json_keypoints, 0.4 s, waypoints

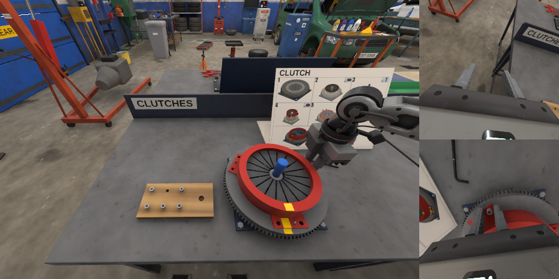R 386 -306 75, 0 0 -100, -100 -3 0, 22. L 344 531 228, 76 6 -64, 8 -100 0, 60. Base. Head 0 44. Camera 122 0 439, 72 0 -70, 0 -100 0
{"right": {"points": [386.2, -306.3, 195.3, 406.4, -305.4, 75.2, 364.9, -306.6, 75.4]}, "left": {"points": [252.5, 523.2, 305.3, 347.3, 491.1, 228.0, 340.6, 570.6, 228.0]}, "base": [0.0, 0.0, 0.000], "head": [0.000, 0.769]}

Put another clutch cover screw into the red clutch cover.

{"right": {"points": [387.0, -306.8, 234.0, 407.0, -304.0, 113.9, 365.7, -309.2, 114.1]}, "left": {"points": [252.6, 523.5, 305.2, 347.4, 491.3, 227.9, 340.7, 570.9, 227.9]}, "head": [0.002, 0.769]}
